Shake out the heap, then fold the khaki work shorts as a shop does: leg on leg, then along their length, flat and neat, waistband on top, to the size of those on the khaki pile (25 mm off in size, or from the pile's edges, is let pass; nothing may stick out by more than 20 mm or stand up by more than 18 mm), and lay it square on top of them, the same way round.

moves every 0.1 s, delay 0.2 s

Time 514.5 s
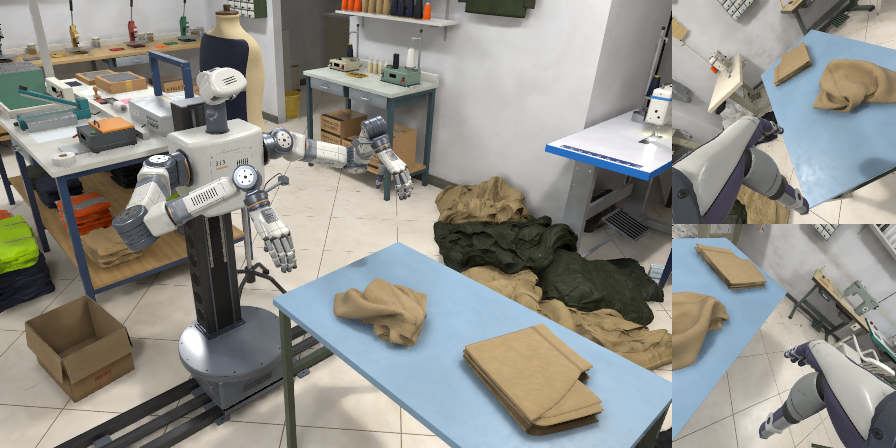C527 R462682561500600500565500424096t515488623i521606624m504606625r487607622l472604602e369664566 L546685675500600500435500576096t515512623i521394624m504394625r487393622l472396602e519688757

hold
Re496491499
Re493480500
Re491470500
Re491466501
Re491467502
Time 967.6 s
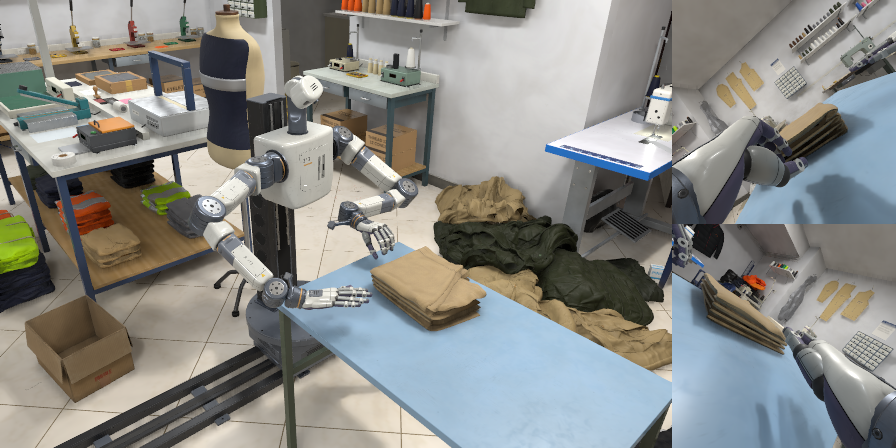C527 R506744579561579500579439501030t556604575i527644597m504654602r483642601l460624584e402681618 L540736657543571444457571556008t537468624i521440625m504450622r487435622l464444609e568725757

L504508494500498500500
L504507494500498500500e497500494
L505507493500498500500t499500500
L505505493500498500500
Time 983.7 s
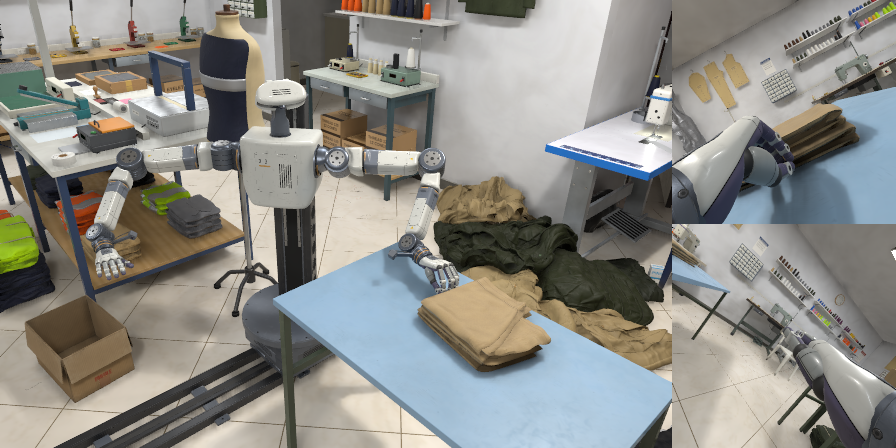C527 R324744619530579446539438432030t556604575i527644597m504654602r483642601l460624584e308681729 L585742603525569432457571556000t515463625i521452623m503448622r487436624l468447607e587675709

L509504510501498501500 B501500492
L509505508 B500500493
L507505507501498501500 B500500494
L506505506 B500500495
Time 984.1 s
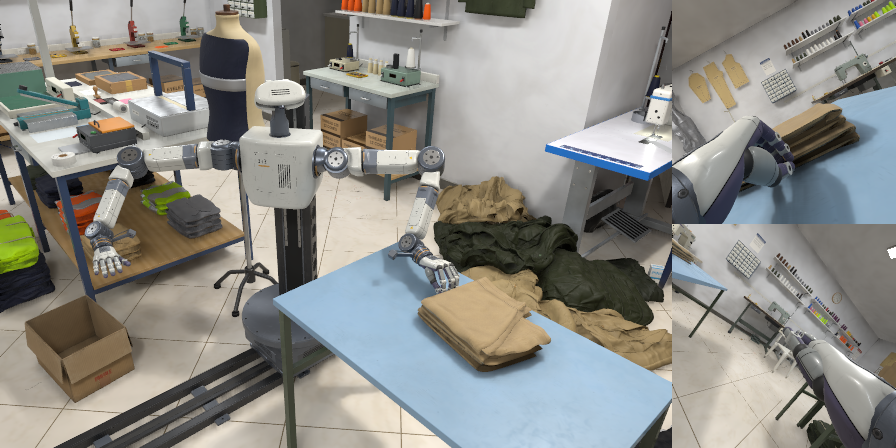C527 R320744622529579446538439431030t556604575i527644597m504654602r483642601l460624584e307681733 L585742603525569432457571556000t515463625i521452623m503448622r487435624l468447607e586673707

L506505506 B500500496
L504505505 B500500496
L503505504501499501500
L502505503 B500500498
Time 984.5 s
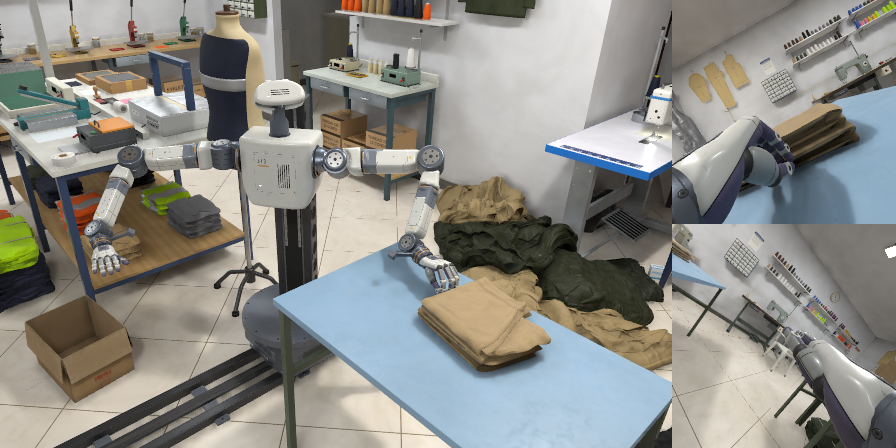C527 R319744624528579445537439430030t556604575i527644597m504654602r483642601l460624584e307681735 L585742603525569432457571556000t515463625i521452623m503448622r487435624l468447607e585671706

hold
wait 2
L500499500500500500500
L500497500
L500496500500499501500
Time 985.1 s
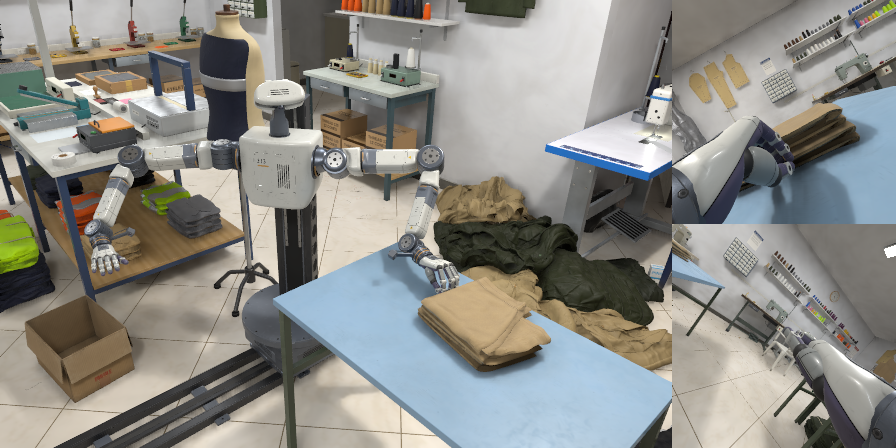C527 R318744625528579445536439430030t556604575i527644597m504654602r483642601l460624584e307681736 L585742604525569432457571556000t515463625i521452623m503448622r487435624l468447607e585671706

L499496501r500504499
L498495503501499501500r500505499
L498495504m501500501
L498498505
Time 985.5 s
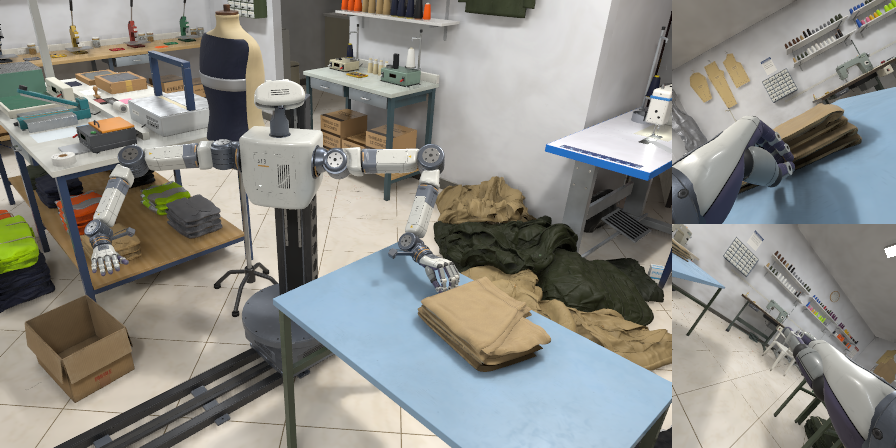C527 R318744624528579445536439430030t556604575i527644597m504654602r483642601l460624584e307681736 L585740604525569433456570556000t515463625i521452623m503448622r487441622l468447607e585670707

L497500506500499500500
L497503506
L497504506
L497506504
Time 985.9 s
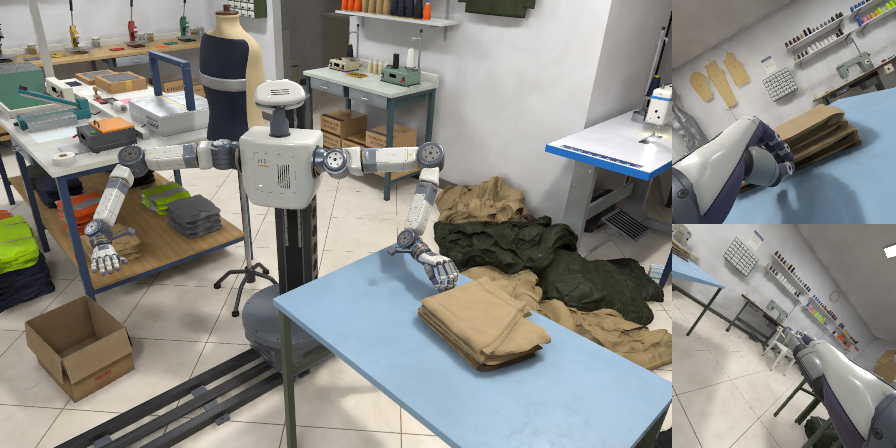C527 R318744624528579445536439430030t556604575i527644597m504654602r483642601l460624584e307681736 L584739605526570433455570556000t515463625i521452623m504448623r487444622l468447607e585669708

L497507503
L498507502
L500506501
L500505500
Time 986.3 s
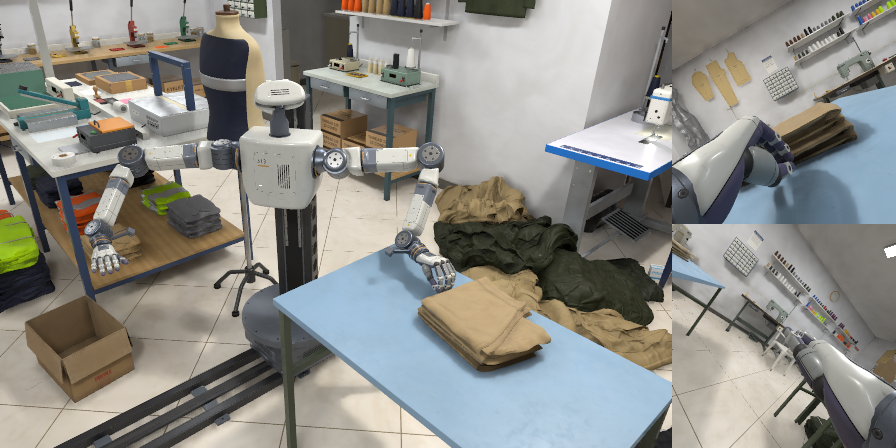C527 R318744625528579445536439430030t556604575i527644597m504654602r483642601l460624584e307681736 L583741607526570433455570556000t515463625i521452623m504448623r487445622l468447607e585669707

L500505500
hold
hold
hold
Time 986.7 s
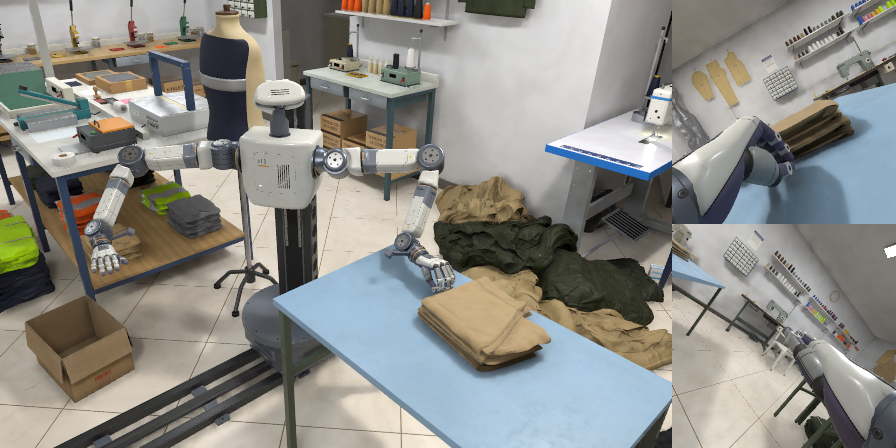C527 R318744624528579445536439430030t556604575i527644597m504654602r483642601l460624584e307681736 L583743607526570433455570556000t515463625i521452623m504448623r487445622l468447607e585670706

L500500498
L501501495
L503501492
L504501490
L507500488500501500500
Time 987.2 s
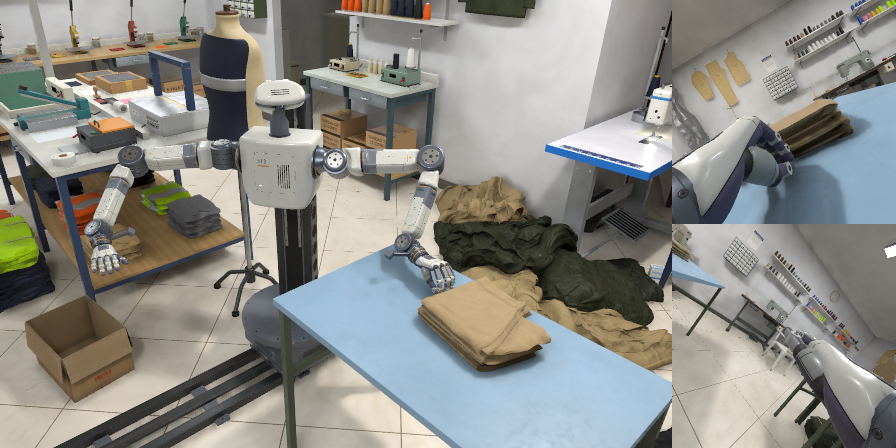C527 R318744625528579445536439430030t556604575i527644597m504654602r483642601l460624584e307681736 L583744607526570433455570556000t515463625i521452623m504448623r487445622l468447607e585671706

L509500487
L511500486500502500500m500499501r500499500
L512501486500503500500m500497502r500499500
L513501485500503500500m500494504
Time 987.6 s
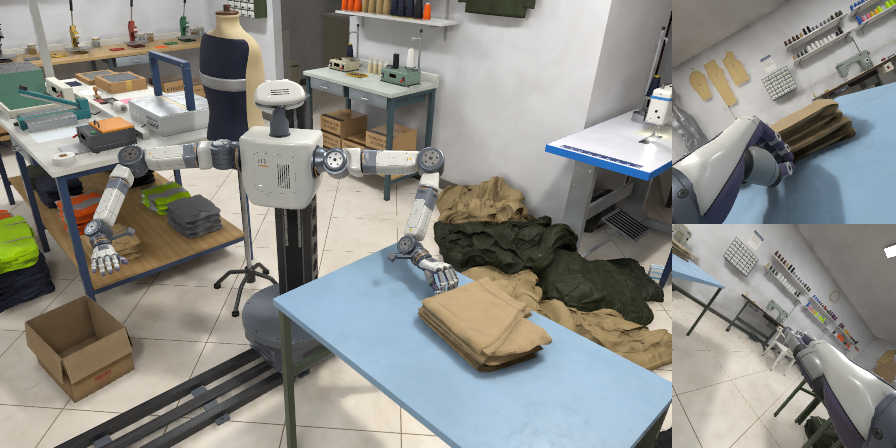C527 R318744625528579445536439430030t556604575i527644597m504654602r483642601l460624584e307681736 L585744603526570433455570556000t515463625i521452623m504450622r487447621l468447607e585672705

L513501486500503500500m500492505r500501500
L513500485500503500500m500490505r500503499
L512500485500503500500m500490504
L512500484m500490503
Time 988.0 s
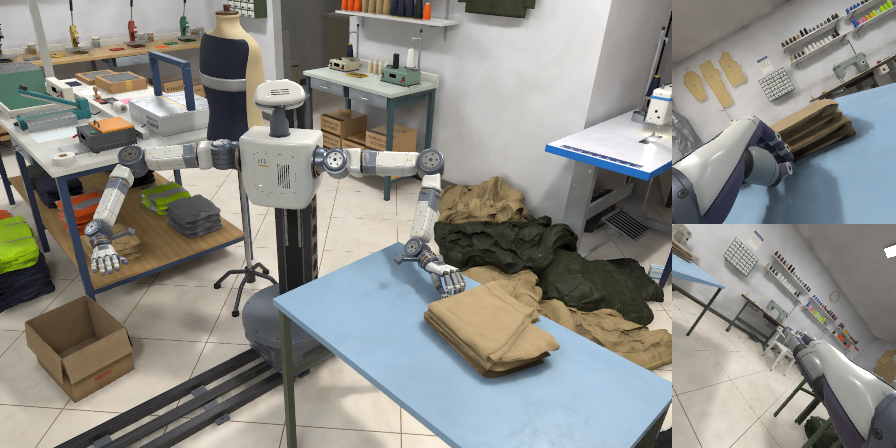C527 R318744625528579445536439430030t556604575i527644597m504654602r483642601l460624584e307681736 L589744598523570432457570558000t515463625i521452623m504449624r487447621l468447607e584674704

L511500484500502500500m499493501
L511500484500502500500m499496500
L511499484500503500500m498499499
L510500484m499501499
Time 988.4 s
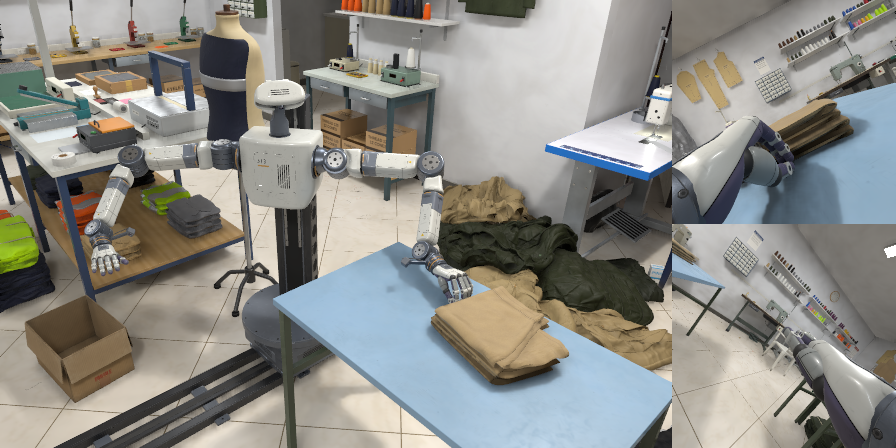C527 R318744625528579445536439430030t556604575i527644597m504654602r483642601l460624584e307681736 L593744593521570432459570559000t515463625i521452623m505445625r487450620l468447607e584676702

L510500484499502500500m500502501
L510501484m501502502
L509501484500502500500m501501502
L508502485m501497503
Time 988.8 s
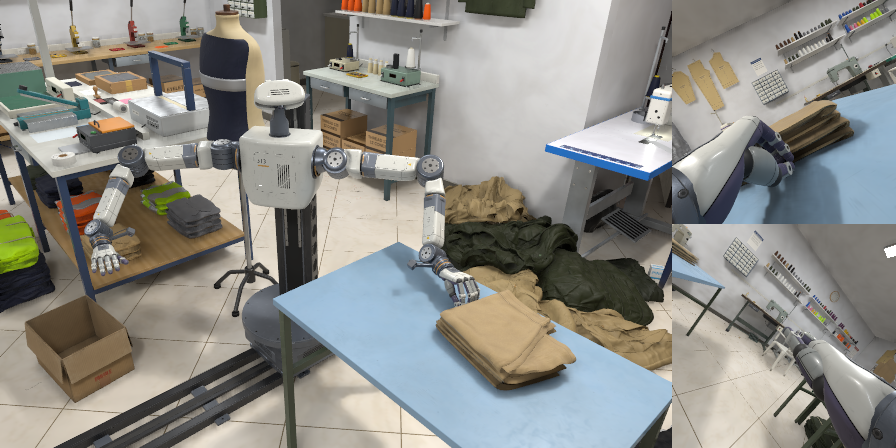C527 R318744625528579445536439430030t556604575i527644597m504654602r483642601l460624584e307681736 L596744587519570431461570560000t515463625i521452623m503449621r487450620l468447607e584679700

L507502487m501492505
L505503489m501487506
L504502491500501500500m499487505
Lm498489504
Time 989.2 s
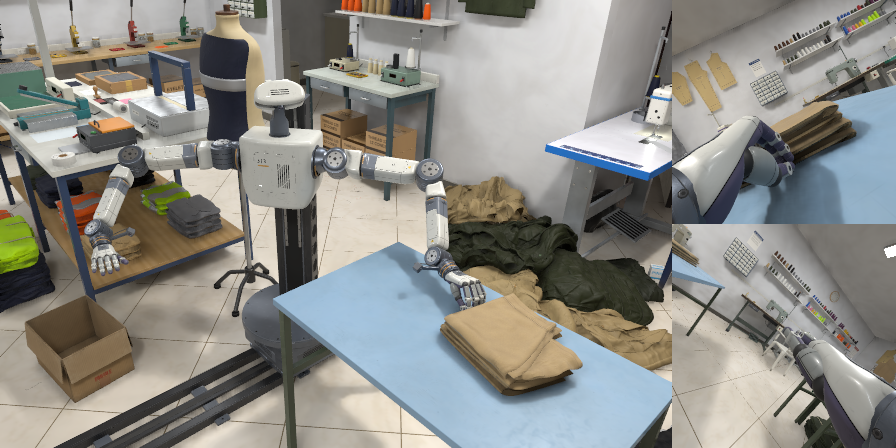C527 R318744625528579445536439430030t556604575i527644597m504654602r483642601l460624584e307681736 L600743582518570431462570560000t515463625i521452623m505453622r488451619l468447607e583681697

Lm497490502
Lm497494500
Lm498497499
Lm500502499
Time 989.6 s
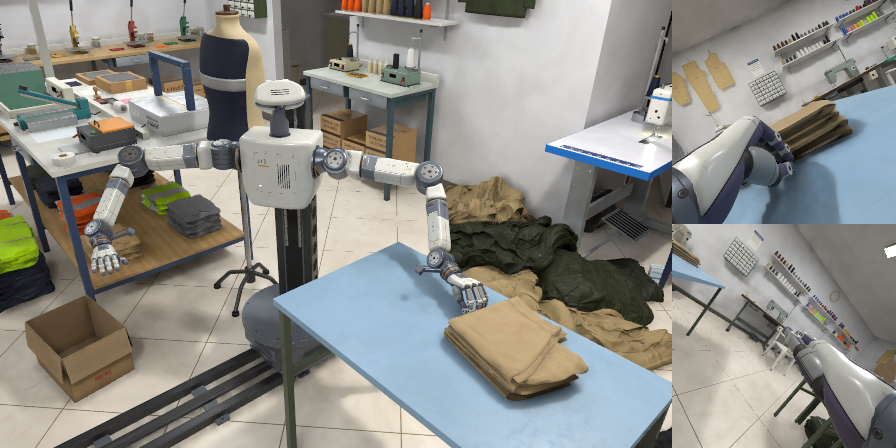C527 R318744625528579445536439430030t556604575i527644597m504654602r483642601l460624584e307681736 L601744580517570431462570561000t515463625i521452623m504445625r487450619l468447607e583683696

Lm502506499
Lm502507500
hold
Lm500501500
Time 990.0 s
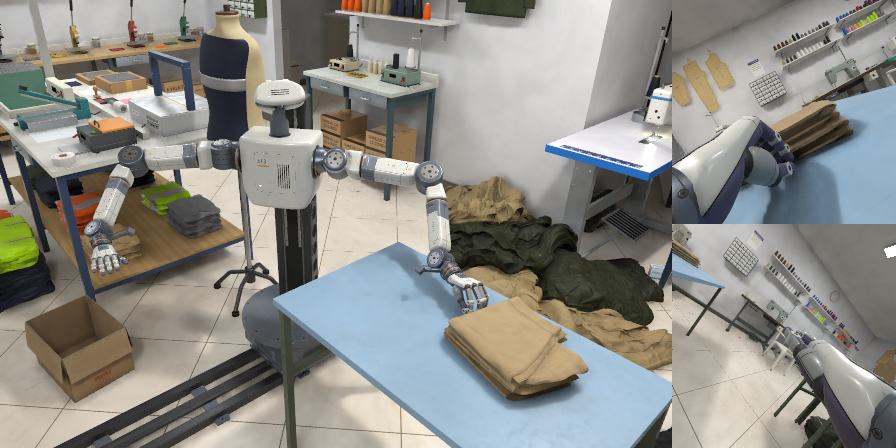C527 R318744624528579445536439430030t556604575i527644597m504654602r483642601l460624584e307681736 L601744579518570431462570561000t515463625i521452623m503446624r487450619l468447607e583683696

Lm500498500
Le500501501
hold
Le500501500
Le499500500
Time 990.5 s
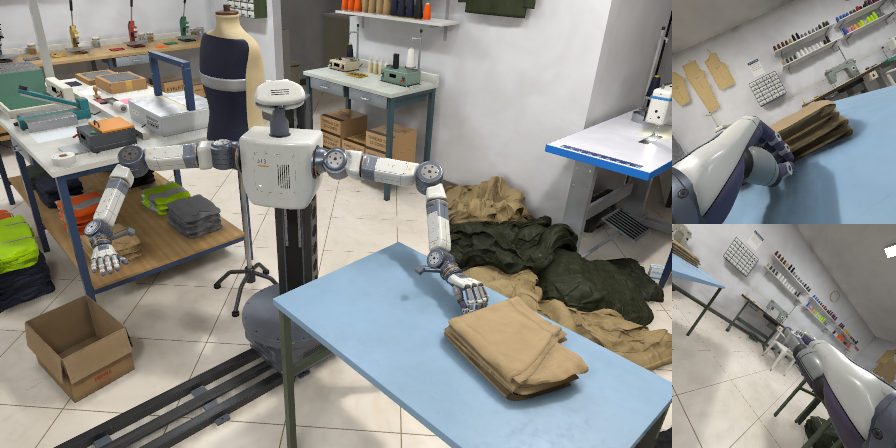C527 R318744624528579445536439430030t556604575i527644597m504654602r483642601l460624584e307681736 L601744579517570431462570561000t515463625i521452623m504449623r487450619l468447607e583683696

Le499501500
hold
Le500501500
Le499501500
